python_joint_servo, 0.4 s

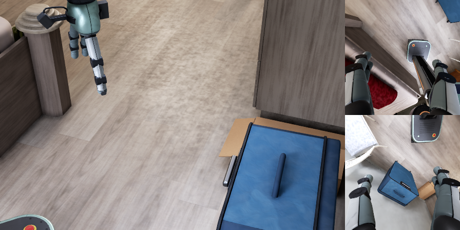R joints 20 133 121 -44 88 112, 327 -373 1181, 0 0 -100, 0 100 0, 126, tips 0 -75 146, 12 74 147, -12 74 147. L joints 19 146 127 -33 78 -70, 314 326 1176, 0 0 -100, 0 -100 0, 126, tips 0 75 145, 12 -74 147, -12 -74 147. Torso joints 642. Camera 128 -1213 1706, 33 73 -60, 91 -41 0
right.servo_j([0.341, 2.321, 2.108, -0.761, 1.530, 1.955])
right.gripper.move(0.126)
right.move_thumb(0.000, -0.075, 0.146)
right.move_index(0.012, 0.074, 0.147)
right.move_middle(-0.012, 0.074, 0.147)
left.servo_j([0.330, 2.540, 2.210, -0.577, 1.364, -1.218])
left.gripper.move(0.126)
left.move_thumb(0.000, 0.075, 0.145)
left.move_index(0.012, -0.074, 0.147)
left.move_middle(-0.012, -0.074, 0.147)
torso.move(0.642)

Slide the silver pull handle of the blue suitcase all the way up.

right.servo_j([0.340, 2.349, 2.090, -0.736, 1.533, 1.932])
left.servo_j([0.336, 2.561, 2.193, -0.555, 1.379, -1.239])
torso.move(0.613)
